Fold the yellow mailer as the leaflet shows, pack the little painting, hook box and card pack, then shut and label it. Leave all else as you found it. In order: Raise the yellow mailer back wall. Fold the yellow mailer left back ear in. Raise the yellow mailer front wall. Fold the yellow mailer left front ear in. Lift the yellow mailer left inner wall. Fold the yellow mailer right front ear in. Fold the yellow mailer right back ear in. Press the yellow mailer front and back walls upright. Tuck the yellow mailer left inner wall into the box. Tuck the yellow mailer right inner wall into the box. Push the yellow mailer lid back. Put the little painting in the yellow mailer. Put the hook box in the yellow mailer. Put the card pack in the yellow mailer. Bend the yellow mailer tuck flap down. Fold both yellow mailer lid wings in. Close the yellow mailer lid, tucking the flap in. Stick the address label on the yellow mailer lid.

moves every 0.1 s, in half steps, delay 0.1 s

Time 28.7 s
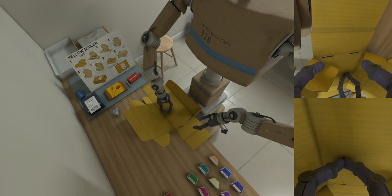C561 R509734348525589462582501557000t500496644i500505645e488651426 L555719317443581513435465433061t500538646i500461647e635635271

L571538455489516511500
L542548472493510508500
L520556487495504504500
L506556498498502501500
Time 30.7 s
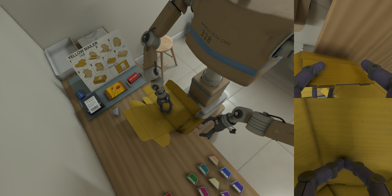C561 R509734348526589462582501557000t500496644i500505645e488651426 L553708311449586501464480409059t500538646i500463646e625630268

L468482547515454483500e317478526
L466488544513458485500i500500501e336474547
L464494545512462486500e361468553
L463500547510466487500i500499501e380464558
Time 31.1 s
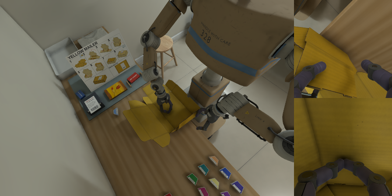C561 R509734348526589461582501557000t500496644i500505645e488651426 L546705321459591497497495400058t500538646i500464646e586625275

L462502545509472488500i500498501e406466555
L477490523507482492500e449460529
L502472493i500497500e489448496
L512450480e505434486
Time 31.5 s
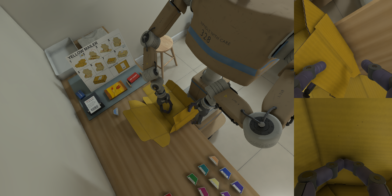C561 R509734348526589461582501557000t500496644i500505645e488650426 L540705327465594495513500401059t500538646i500464647e573619282

L505432484e500414490
L499444493e496430498
Re504502495 L500470500
hold
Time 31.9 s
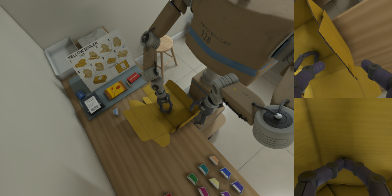C561 R509734348526589461582501557000t500496644i500505645e488651426 L541693324465594495514500401060t500538646i500462647e573604280

hold
Li500501500
hold
R503510510 L498500504500502500500t500495500i500505500
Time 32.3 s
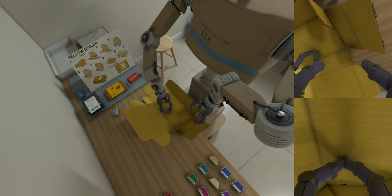C561 R509734348526589462582501557000t500496644i500505645e488650426 L541693324466594495514500401061t500538646i500462647e573603280

R494492528t500513491i500474483 L487508515499522498500
R481468550t500489500i500504498 L473518531499544498500t500495500i500505500
R473446554t500473502i500528501 L465524537499554498500t500495500i500505500
R473440557t500469502i500533502 L467526539499556498500t500495500i500505500
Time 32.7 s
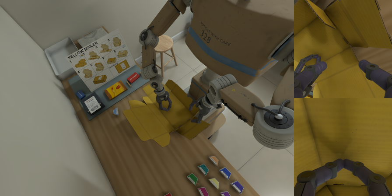C561 R507731353525589462582501557000t500493644i500505645e485649431 L538695326466594500498500400052t500534646i500466647e573606280

R477442558t500475501 L465526537499558498500t500495500i500505500
R484446561499500498500 L465526537500558500500t500495500i500505500e489518511
R495452565496502498500 L465526537500558500500t500495500i500506500
R504460570494504499500t500499500 L465528537499556498500t500495500i500506500
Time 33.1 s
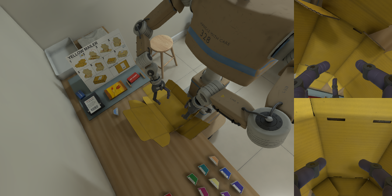C561 R501718367525589461583501556057t500462646i500536647e477643449 L529702336472595515452499412039t500527646i500472647e570612283

R519472574491504502500 L467536539499554498500t500495500i500506500
R531478575490506503500 L467542536500550500500t500495500i500506500
R537484573488508501500 L475548530500538500500t500495500i500506500
R541488572488506501500 L483552521500524500500t500495500i500506500
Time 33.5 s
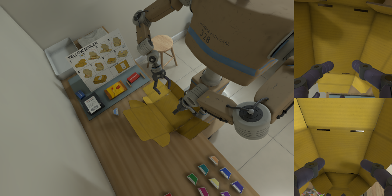C561 R504713381522587455585506553059t500462646i500537647e478642464 L522710343480595523425500434028t500522646i500478647e565616289

R543488571488506501500 L489550516500512500500t500495500i500506500
R541490569488508501500 L495546509t500495500i500506500
R540498568488508501500 L496548508500502503500t500495500i500506500
R534510560490506503500 L496548508t500495500i500506500
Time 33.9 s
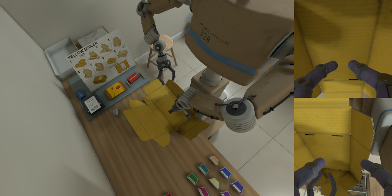C561 R513710396518583447587511547059t500462646i500537647e484639485 L519721347484595525418501443015t500516646i500484647e562623296

R524528540 L498548507t500495500i500506500
R512542519 L498544507t500495500i500506500
R506548505497500500500 L501538502t500495500i500506500
R503548500 L503528498t500495500i500505499
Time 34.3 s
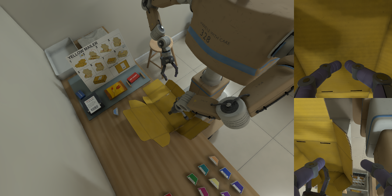C561 R517717405516581443588514545059t500462646i500537647e492639495 L517733349483595525417500444001t500509646i500492647e562632302

R503532500 L505516496t500497499i500507498
Lt500487493i500522488
Lt500477486i500535477
Lt500475484i500537473
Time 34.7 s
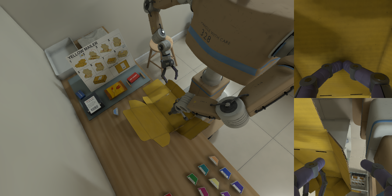C561 R518723406516580442588515545059t500462646i500537647e493641495 L517733349482595525418499443000t500507645i500494646e562633302

hold
hold
hold
R503498498
hold
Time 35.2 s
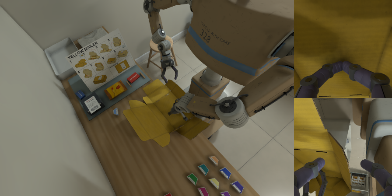C561 R517723405516580442588515544059t500462646i500537647e493641495 L517734349482595525418499443000t500505644i500495645e562633302

hold
hold
R488510491508512514500
R475524484515520526500
R464526480513514520500
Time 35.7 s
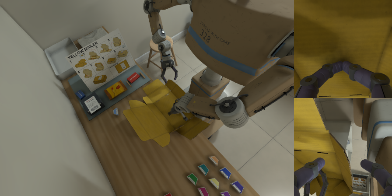C561 R516724405511582444589517542059t500462646i500537647e493643494 L517734349482595525418499443000t500505644i500495645e562633302

R457520478505506509500
R458496475499504506500
R465472474496504505500
R474462467496504508500
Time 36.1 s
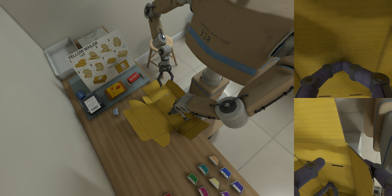C561 R507728400499585447590524537059t500462646i500538647e493647489 L517734349482595525418499443000t500505644i500495645e562633302

R482466458496504508500e485504474
R493474449495504506500i500498499e489514466
R503482445495504506500e496522462
R513492445498502504500
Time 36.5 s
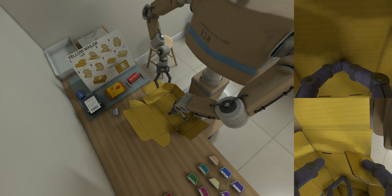C561 R502722392493583445590529533061t500462646i500539647e490648484 L517734349482595525418499443000t500505644i500495645e562633302

R521500448503500498500
R530508454507496492500
R536514459507494489500
R542522470507494489500
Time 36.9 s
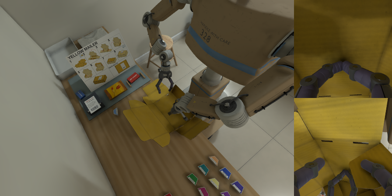C561 R506722381494584446590528534059t500462646i500537646e490654473 L517734349482595525418499443000t500505644i500495645e562633302

R544526481507494489500
R528516491505496494500
R510504497
hold
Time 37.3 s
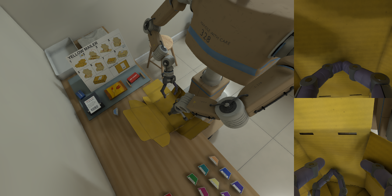C561 R514727376502586449590520539058t500462646i500537646e491657465 L517734348482595525418499443000t500505644i500495645e562633302

Ri500501501
R503498500500500500500i500502501
hold
R489482511496502505500
R465452533491508512500
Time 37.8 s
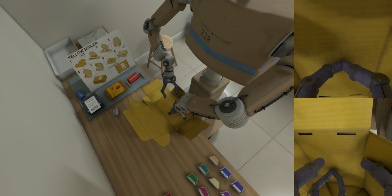C561 R514727376503586450590520539059t500462646i500538647e491658465 L517734349482595525418499443000t500505644i500495645e562633302

R447442556490510513500
R440458572492506506500
R434484559493506491500
R427506527491510469500i500500499
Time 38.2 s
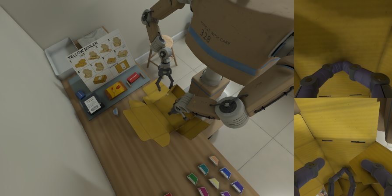C561 R504718387494583445590528533060t500462646i500538647e488649479 L517734349482595525418499443000t500505644i500495645e562633302

R425522498490514455500
R429526487488516449500 Li500536475
R432526482488514449500
R434526480488514449500
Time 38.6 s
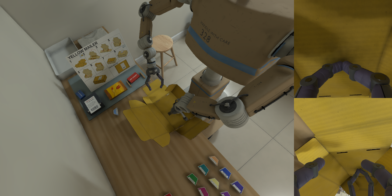C561 R488721389512578438597502523060t500462646i500538646e485643482 L517734349482595525418499443000t500505644i500495645e562633302

R436526484489514450500
R442524484489514453500
R456520479490512462500e482512402
R491516459496508478500e493510422
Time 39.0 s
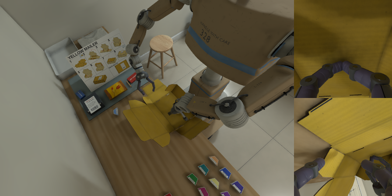C561 R474727385533563430594468515060t500462646i500538646e482647467 L517734349482595525418499443000t500505644i500495645e562633302

R527508446
R543498461500500503500
R542486482501498507500
R539474505499492516500
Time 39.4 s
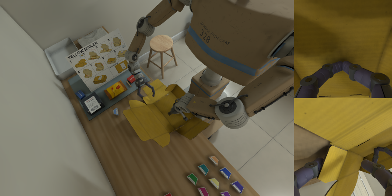C561 R478729375536558427591460513060t500462646i500538646e482650460 L517734349482595525418499443000t500505644i500495645e562633302

R539468515499486521500
R547468512498482524500
R554476504498482524500
R555484493498482527500
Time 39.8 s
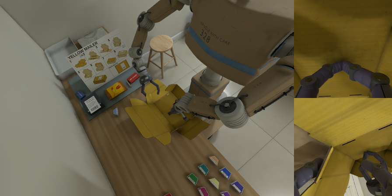C561 R485724377534563430594472521061t500460646i500538646e483648468 L517734349482595525418499443000t500505644i500495645e562633302

R552490482498482524500
R548498470502488516500
R540504461506494511500t500502500
R531510455506498508500
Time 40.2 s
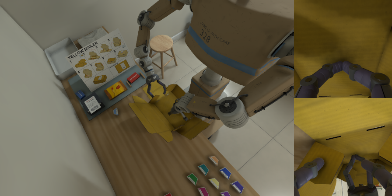C561 R496722374531568434594488532061t500460646i500538646e483648468 L517734349482595525418499443000t500505644i500495645e562633302

R522514453508498507500t500502500
R510520451506500505500
R500516464504500502500t500501501
R487480513498500497500
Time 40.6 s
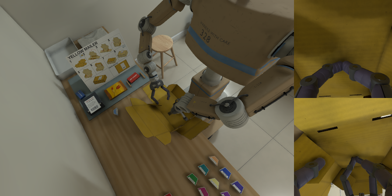C561 R500726364528573438594491532059t500462646i500538646e484652458 L517734349482595525418499443000t500505644i500495645e562633302

R471448561491502492500
R447454579491504485500t500499500
R432476576491498482500
R445496556490474490500t500499499
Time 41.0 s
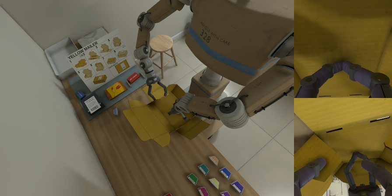C561 R494720373532569435594487531059t500463647i500538646e482647467 L517734349482595525418499443000t500505644i500495645e562633302

R464508541490454503500
R479510529487444510500
R484510525489444511500
R486510524490446513500
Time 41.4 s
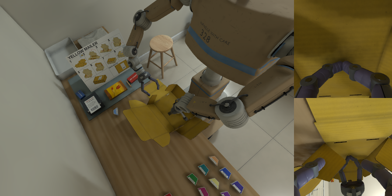C561 R485721383550563441581489558060t500462646i500538646e477642460 L517734349482595525418499443000t500505644i500495645e562633302

R484508522490450513500
R490502513495470509500
hold
R504498502501498502500
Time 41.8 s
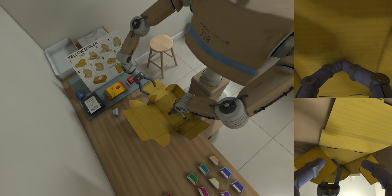C561 R481723387562564455558500581060t500462646i500538646e475638442 L517734349482595525418499443000t500505644i500495645e562633302

hold
hold
Rt500499500
Rt500488501i500511501
Rt500466498i500534498
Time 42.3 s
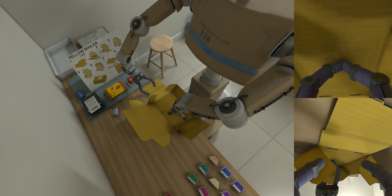C561 R481723387562564456558500582060t500462646i500538646e475638441 L517734349482595525418499443000t500505644i500495645e562633302

Rt500448487i500553489
Rt500450481i500552482
Ri500536482
Rt500485490 Lt500477486i500535475
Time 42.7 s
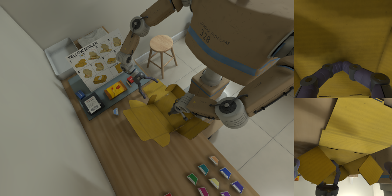C561 R481723387562564456558500582126t500414637i500584640e475638441 L517734349482595525418499443000t500505644i500495645e562633302

Rt500492494i500507495 Lt500478486
Rt500494494 Lt500479485i500534475
Li500533475
R511510489t500500499 Li500534475
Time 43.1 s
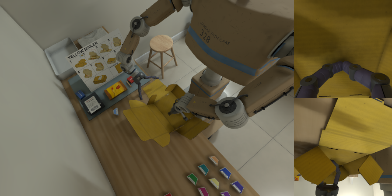C561 R481723387562564456558500582126t500399627i500601629e475638441 L517734349482595525418499443000t500505644i500496644e562633302

R522530473 Lt500478486
R531536458 Lt500504503i500498503
R536528452
R537518463 Lt500503503i500499503
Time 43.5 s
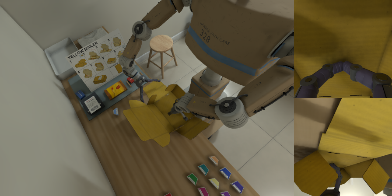C561 R485729382563564456558500582126t500399627i500602629e478642435 L517734349482595525417499443000t500506643i500496644e562633302

R541510481498500501500 Lt500501502
R538502500
R538498516498498501500 Lt500499502i500500502
R536494523 Lt500496499i500510496
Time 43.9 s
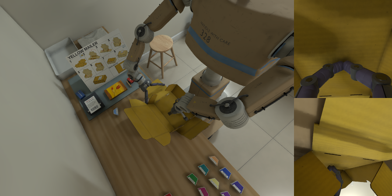C561 R492732378563564455558500582126t500398626i500602629e480645436 L517734349482595525417499444000t500507644i500496645e562633302

R538494526498498501500 Lt500486493i500524486
R535500516494506505500 Lt500476485i500537473
R530510497489518511500 Li500536474
R528512483489530511500 Lt500477486
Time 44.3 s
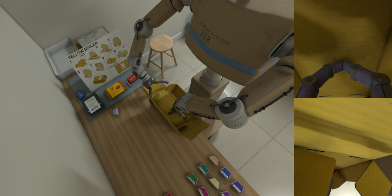C561 R499732382561564453559504581126t500398626i500602629e479646449 L517734349482595525418499443000t500506644i500496645e562633302

R530506477494538505500
R524496476500534497500
R512490480505524494500
R502486480507516489500
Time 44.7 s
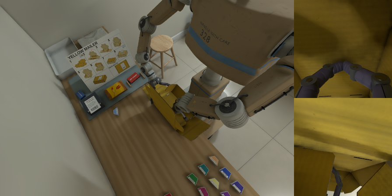C561 R503733377545564438576510564126t500398626i500602629e485652463 L517734349482595525418499443000t500506644i500496645e562633302

R501486482509512488500
R502486483505508491500
R503490488
hold
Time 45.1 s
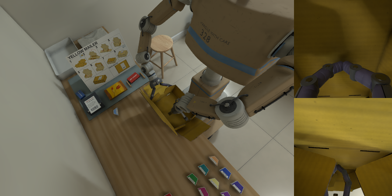C561 R503731375544565437582501558126t500398626i500603628e485652462 L517734349482595525417499444000t500506644i500496645e562633301

Lt500501502i500500502
hold
Rt500504503i500493505
Rt500508506i500487510 Lt500499502
Rt500511507i500483512
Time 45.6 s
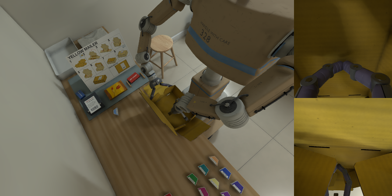C561 R503731375544564437582501558126t500399627i500602629e485652462 L517734348482595525418499443000t500506644i500495645e562633301

R505494494 Lt500498501
Rt500508506i500483511 Lt500492496i500515493
R504496492i500484510 Lt500483490i500529483
Rt500505504 Lt500476484i500538472
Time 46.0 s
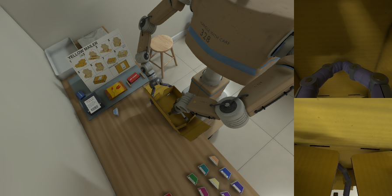C561 R503730375544564438581500558126t500407632i500597633e484652462 L517734348482595525418499443000t500506645i500495646e562632301

Ri500485509 Li500537473
Rt500505503i500485508
R505496494 Li500537474
Rt500506504
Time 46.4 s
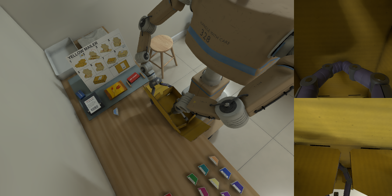C561 R503730375544564438581500558126t500409633i500592635e484652462 L517734348482595525418499443000t500505644i500495645e562633301

Rt500506504i500486507
Rt500509506i500484508
Ri500483508
hold
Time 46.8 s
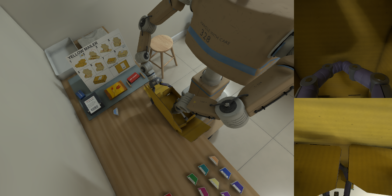C561 R502730375544564437582500558126t500412636i500589636e484652462 L517734348482595525418499443000t500505644i500495645e562633301

Rt500507504i500483507
R504498492i500483508
hold
Ri500483508
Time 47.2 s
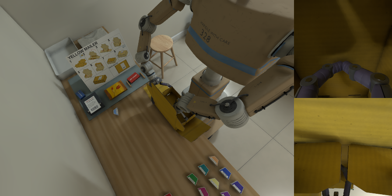C561 R503730375544565437582500558126t500414637i500588637e484652463 L517734348482595525418499443000t500505644i500495645e562633302

L509498498t500478487i500535476
R504502492t500505503 L512456493t500494495i500517489e495464481
R504504495i500483508 L513412487500496500500t500519502i500485501
L522396476500488500500t500527502i500467501
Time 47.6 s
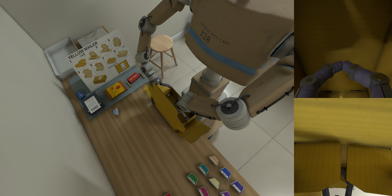C561 R503730374544564437582500557126t500414637i500587638e484652462 L518728347482595525418499443000t500507644i500496645e562630300

Rt500506503 L532404460501478502500t500531502i500465502
Rt500507504i500484507 L544424440501464504500
L555446427499452506500
Ri500484507 L558460422501446507500i500496500
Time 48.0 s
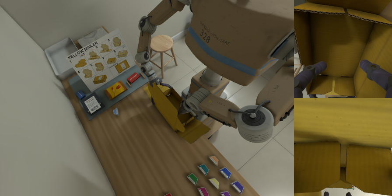C561 R503730374544564437582500557126t500413637i500586638e484652462 L527709335474595519435497424060t500539646i500462646e572617282

L560464420501442507500e574480442
L558466422502444506500e573474451
L558470422501446504500
L563476418499450506500
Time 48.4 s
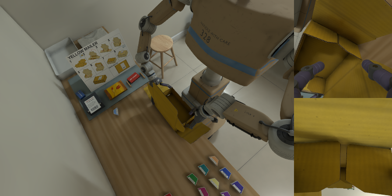C561 R503730374544564437582500557126t500413637i500586638e485652462 L537703320464593508467496406062t500540646i500461646e585613273

L564484412499456506500
L564496410500468503500
L564510410500480500500
Ri500483508 L562524411
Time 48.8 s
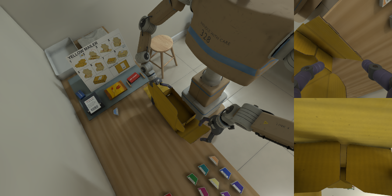C561 R503730374544564437582500557126t500413637i500586638e485652462 L552701299461592497496495400062t500540646i500461646e613612264

L552540424498498501500
L528570461e536528505
L503580498
L482542526
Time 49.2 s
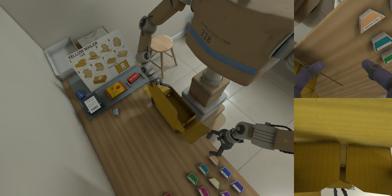C561 R503730374544564437582500557126t500413637i500586639e485652462 L559713288461592496497495400062t500540646i500461646e626615264

L473496544
L471472548
L474466545
L476466541
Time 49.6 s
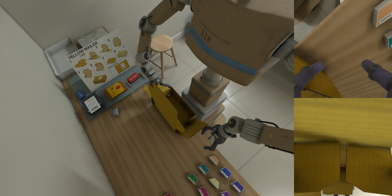C561 R503730374544564437582500557126t500413637i500586639e485652462 L553713296460592496497495400062t500540646i500461646e617619265

L474468541
L473470544e429484510
Ri500482507 L472474545
L470478549
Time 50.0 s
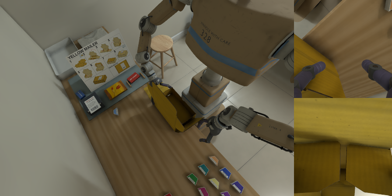C561 R503730374544564437582500557126t500413637i500586639e485652462 L548706305460592496497495400059t500540646i500464647e605616266

L468484553i500496500
R508502494 L463492554i500494500
Rt500512506 L468498550502492499500i500495500
L477504548516476495500i500496500
